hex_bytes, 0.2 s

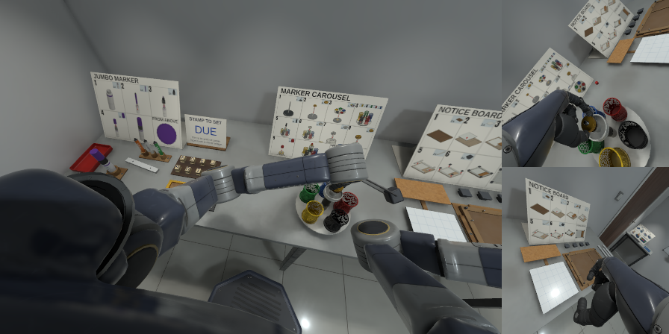R 586 428 101, 3 99 13, 90 -9 42, 22, tips 17 21 107, 17 72 108, 6 44 74, -10 40 66, -21 39 60. L 266 489 289, 0 100 0, -66 0 -75, 8, tips 3 -31 124, 26 -62 125, 6 -45 69, -10 -42 62, -21 -41 56. Base. Camera 681, 0 81 59, 100 0 0

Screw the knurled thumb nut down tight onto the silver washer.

800800800800800800C5C800800800800800800800800800800800800800800800800800800800800800FFF7FF7F180C800800800800800800800800800800800800800800800
